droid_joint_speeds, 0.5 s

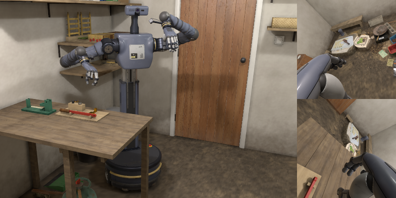R joints -19 68 34 121 82 -73 -26, 428 -413 1052, 15 -17 -97, 76 66 0, 37, tips 15 21 124, 24 72 126, 6 72 125, -10 40 66, -21 39 59. L joints 109 26 -74 93 74 -98 64, 561 69 1280, 0 0 -100, -100 0 0, 96, tips 15 12 123, 21 -106 124, 4 -106 125, -13 -107 122, -28 -104 102. Torso joints 745. Base. Camera 2286 -678 1522, -90 32 -30, 33 94 2

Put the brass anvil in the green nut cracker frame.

[-0.22, -0.69, 0.08, 0.31, -0.44, 0.00, -0.56, 0.62, 0.000, 0.000, 0.000, 0.000, 0.000, 0.000, 0.000, 0.000, 0.000, 0.000, 0.000, 0.000, 0.000, 0.000, 0.000, 0.00, 0.00, 0.00, 0.00, 0.00, 0.00, 0.00, 0.00, 0.000, 0.000, 0.000, 0.000, 0.000, 0.000, 0.000, 0.000, 0.000, 0.000, 0.000, 0.000, 0.000, 0.000, 0.000, 0.001, 0.000, 0.000, 0.000]
